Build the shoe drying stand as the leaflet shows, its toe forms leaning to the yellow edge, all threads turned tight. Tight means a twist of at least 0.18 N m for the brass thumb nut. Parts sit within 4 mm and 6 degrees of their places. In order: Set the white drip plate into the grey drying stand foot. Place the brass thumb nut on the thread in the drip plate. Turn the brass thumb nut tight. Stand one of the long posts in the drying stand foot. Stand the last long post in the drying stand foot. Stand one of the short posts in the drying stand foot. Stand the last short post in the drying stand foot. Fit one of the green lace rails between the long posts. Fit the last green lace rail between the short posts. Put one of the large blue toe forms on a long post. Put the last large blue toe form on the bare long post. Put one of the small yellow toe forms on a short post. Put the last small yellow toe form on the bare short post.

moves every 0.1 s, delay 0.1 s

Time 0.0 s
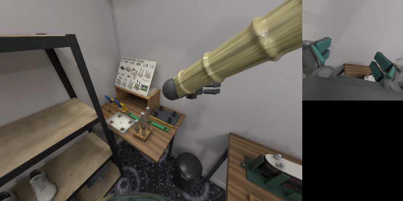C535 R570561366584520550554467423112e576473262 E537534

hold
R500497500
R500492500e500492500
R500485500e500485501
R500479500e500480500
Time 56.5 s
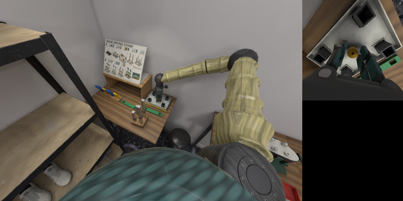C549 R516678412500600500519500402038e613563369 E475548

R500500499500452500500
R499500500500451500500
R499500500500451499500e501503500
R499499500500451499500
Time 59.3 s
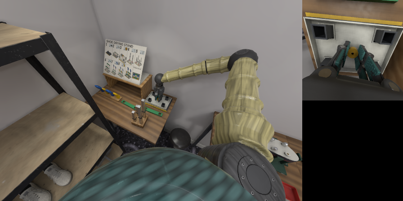C549 R516679412500600500424500565026e613564369 E475548

R500499500500548500500e500501500
R500499500500549500500
R500499500501549500500
R500499500501549500500e500501500
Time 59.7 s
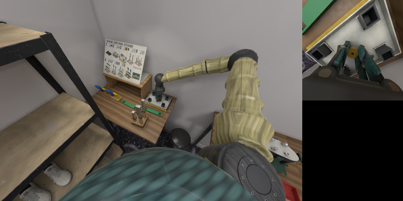C549 R516678412500600500486500599025e613563369 E475548

R500499500501549500500
R500499500501549500500
R500499500501550500500
R499499500501549500500e500501500
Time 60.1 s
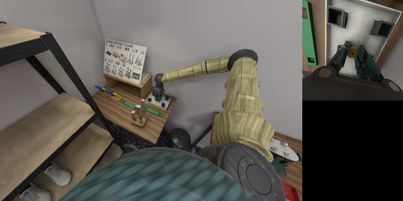C549 R516679412500600500558500581025e613563369 E475548

R500499500501549500500
R500499500500549500500
R500499500500549500500
R500499500501549500500e500501500
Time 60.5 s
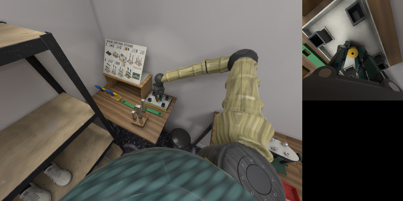C549 R516678412500600500598500520025e613563369 E475548

R500499500501549500500
R500499500500549500500
R500499500500549500500e500501500
R499499500500549500500
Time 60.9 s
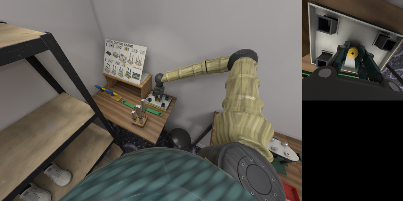C549 R516679412500600500585500448025e613563369 E475548

R500499500501549500500
R500499500501549500500
R500499500500549500500e500501500
R500499500500546500500
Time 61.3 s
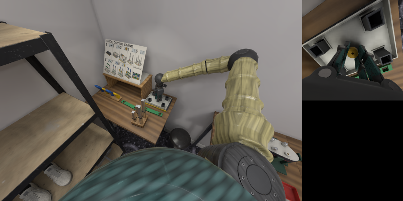C549 R516679412500600500526500404025e613563369 E475548

R500499500500528500500
hold
R499499500500501500500
hold
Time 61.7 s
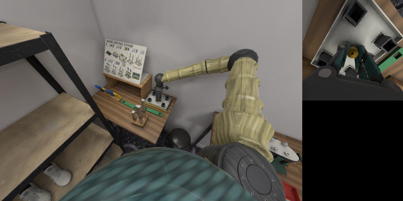C549 R516678412500600500492500400025e613563369 E475548

R500499500500500500512
R500499500500497500500
R499499500500491500500
R499499499500475500500
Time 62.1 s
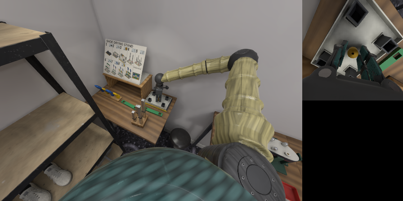C549 R516678412500600500496500400037e613563369 E475548

R500499499500459500500e500502500
R500500499500451500500
R500500499500450500500
R499499500500450500500
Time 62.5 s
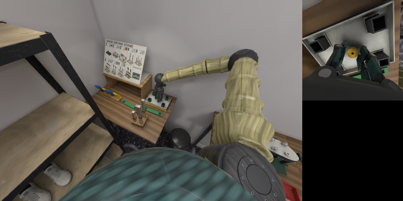C549 R516678412500600500555500416037e613563369 E475548

R499499500500450500500e500501500
R500500499500450499500
R500500499500450499500
R499499500500450500500e501503500
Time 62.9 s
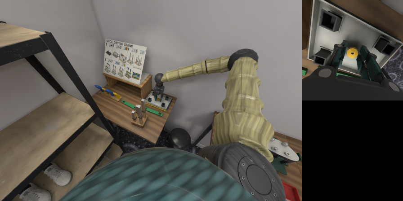C549 R516678412500600500597500478037e613563369 E475548

R499499500500451500500
R500500499500450500500
R499499500500450500500
R499499500500451500500
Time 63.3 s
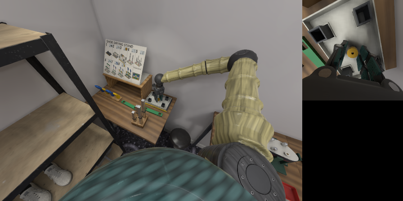C549 R516679412500600500586500552037e613564369 E475548

R500500500500451500500
R500500499499450500500e502502499
R500500499499450499500
R500500500500450499500
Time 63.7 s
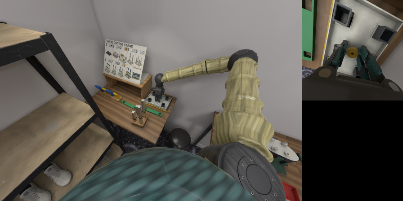C549 R516678412500600500527500596037e613563369 E475548

R499499500500450500500
R500499499500455500500
R500499499500473500500
hold
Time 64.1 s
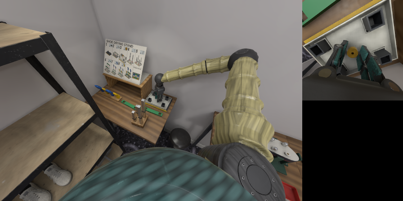C549 R516678412500600500459500591037e613563369 E475548

hold
R499500500500501500479
R499499500500503500500e503504499
R500499500500508500500e502502499
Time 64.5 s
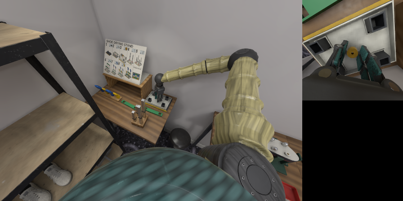C549 R516678412500600500458500591031e613563369 E475548

R500500500500525500500
R500500500500543500500
R500500500500550500500e501502500
R500500500500550500500
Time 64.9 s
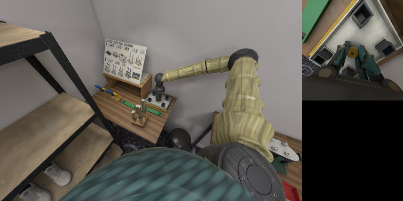C549 R516678412500600500503500600027e613563369 E475548

R500500499501551500500
R500500499501551500500
R500500499501551500500
R500500499501551500500e502502499
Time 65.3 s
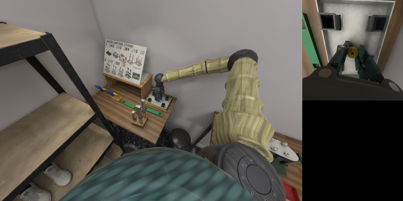C549 R516679412500600500572500569026e613564369 E475548

R500500499500551500500
R500500499500551500500
R499499499500550500500
R499499499500551500500
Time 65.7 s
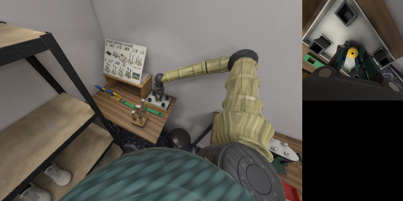C549 R516678412500600500600500499026e613564369 E475548

R499499499500551500500e500501500
R499499499500548500500
R499499500500536500500
R499499500500522500500
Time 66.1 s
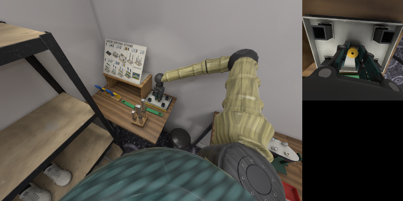C549 R516678412500600500573500432026e613563369 E475548

R499499500500515500500
R499499500500514500500
R499499500500514500500
R499499500500514500500e503503499
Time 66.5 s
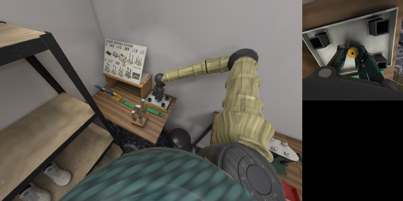C549 R516678412500600500554500416026e613563369 E475548

R499499500501514500500
R499499500501514500500
R499499500500514500500
R499499500500514500500
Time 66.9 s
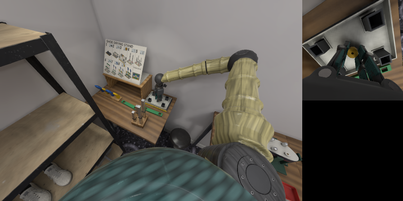C549 R516679412500600500535500406026e613564369 E475548

R499499500501514500500
R499499500501514500500
R499499500501514500500
R499499500501514500500
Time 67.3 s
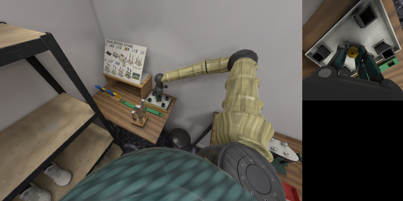C549 R516679412500600500514500401026e613564369 E475548

R499499500500511500500
R499499500500507500500
R500499500500505500500
R500499500500505500500
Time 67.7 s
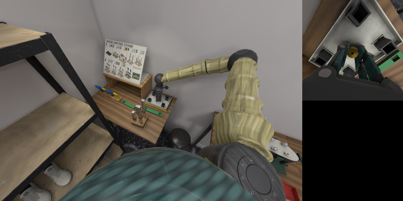C549 R516679412500600500500500400025e613564369 E475548

R500499500500505500500
R499499500500505500500
hold
hold
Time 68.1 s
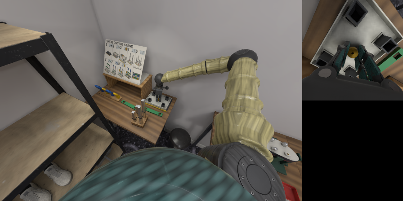C549 R516679412500600500493500400025e613564369 E475548

R500499500500498500512
R500499500500493500500
R499498500500478500500
R500499499500464500500
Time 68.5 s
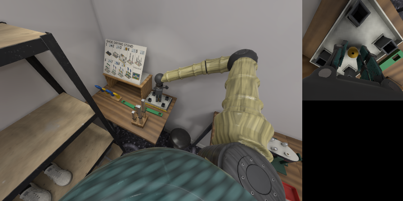C549 R516679412500600500503500400037e613564369 E475548

R500500499500458500500e502503499
R500500499500457500500
R500500499500457500500
R499499500500460500500
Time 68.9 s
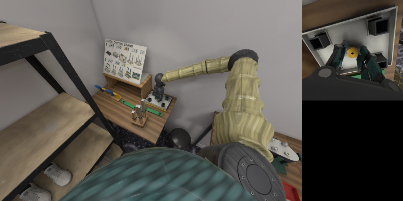C549 R516678412500600500562500421037e613564369 E475548

R499500499500475500500
hold
hold
hold
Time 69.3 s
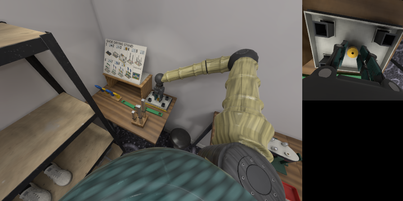C549 R516678412500600500583500444037e613563369 E475548

R499499500500507500479
R499499500500514500500
R500499500500517500500
R500500500500517500500
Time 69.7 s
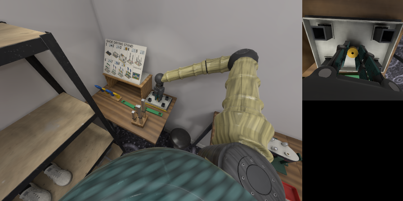C549 R516678412500600500574500433027e613563369 E475548

R500500500500518500500e501504500
R500500500500499500500
hold
hold
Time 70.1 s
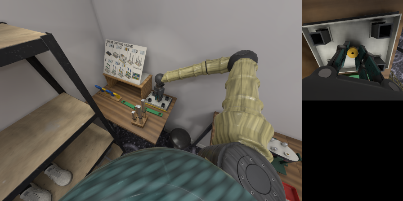C549 R516679412500600500567500426027e613564369 E475548

hold
hold
R499500500500499500513
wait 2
R500499499
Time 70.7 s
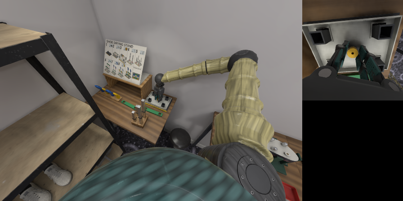C549 R516679412499600500568500426040e613564369 E475548

hold
hold
hold
R499489500
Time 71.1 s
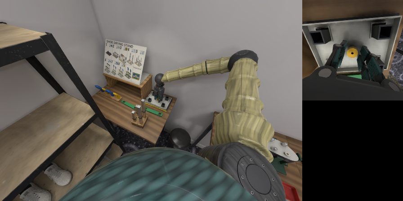C549 R516679412499600500568500427040e613564369 E475548

R499476498501500499500
R496464493503499499500
R493457487503497498500
R488455481504494496500
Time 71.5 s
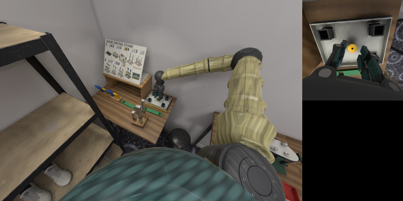C549 R516670411500600502568501427040e615560367 E475548

R484456475505493495500
R481459471506493495500
R480461468507492495500
R480462467507491494500
